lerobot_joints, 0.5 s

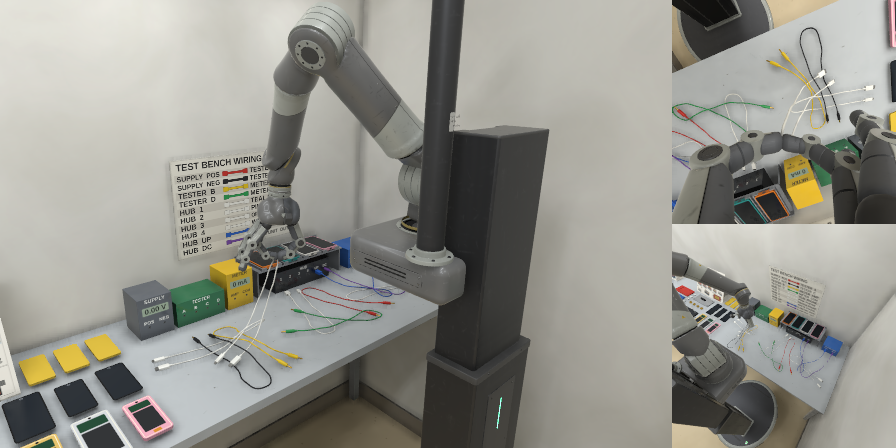R joints -79 40 -66 131 -104 -54 97, 431 166 251, 2 7 -100, 40 91 7, 0, tips 0 -13 159, 30 94 176, 0 6 159, -30 95 176. Torso joints 877. Base. Camera -559 854 721, 71 -64 -30, -67 -74 1
{"j1.pos": -78.6, "j2.pos": 40.1, "j3.pos": -65.5, "j4.pos": 131.3, "j5.pos": -104.2, "j6.pos": -53.6, "j7.pos": 97.2, "grip.pos": 0, "thumb_x.pos": 0.0, "thumb_y.pos": -12.7, "thumb_z.pos": 158.9, "index_x.pos": 30.3, "index_y.pos": 94.4, "index_z.pos": 176.2, "middle_x.pos": 0.0, "middle_y.pos": 5.6, "middle_z.pos": 159.3, "ring_x.pos": -30.3, "ring_y.pos": 94.6, "ring_z.pos": 176.3, "t1.pos": 877.3, "forward.pos": 0.0, "left.pos": 0.0, "turn_left.pos": 0.0}

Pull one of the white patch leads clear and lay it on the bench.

{"j1.pos": -86.6, "j2.pos": 35.9, "j3.pos": -73.9, "j4.pos": 128.5, "j5.pos": -112.2, "j6.pos": -59.7, "j7.pos": 109.1, "grip.pos": 0, "thumb_x.pos": 0.0, "thumb_y.pos": 1.8, "thumb_z.pos": 149.2, "index_x.pos": 30.3, "index_y.pos": 94.9, "index_z.pos": 176.6, "middle_x.pos": 0.0, "middle_y.pos": -14.6, "middle_z.pos": 145.5, "ring_x.pos": -30.3, "ring_y.pos": 94.2, "ring_z.pos": 176.4, "t1.pos": 877.8, "forward.pos": 0.0, "left.pos": 0.0, "turn_left.pos": 0.0}
